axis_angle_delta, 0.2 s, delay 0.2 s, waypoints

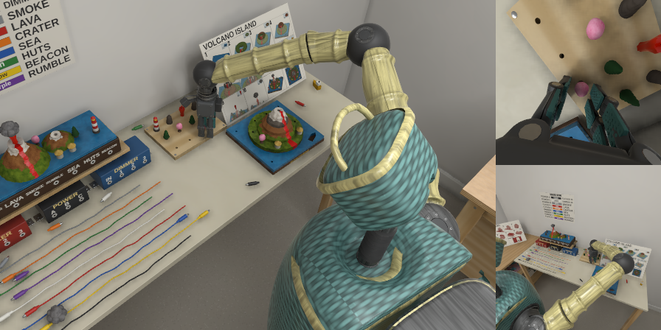R 830 -88 40, 0 0 -100, 79 -62 0, 37. Base. Camera -184 469 1204, 52 -39 -76, -53 -85 6

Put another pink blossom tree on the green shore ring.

position: 0.0 0.1 0.0; rotation: -0.02 -0.06 -1.00 0.5; gripper: 1.5
base: 0.0 0.0 0.0
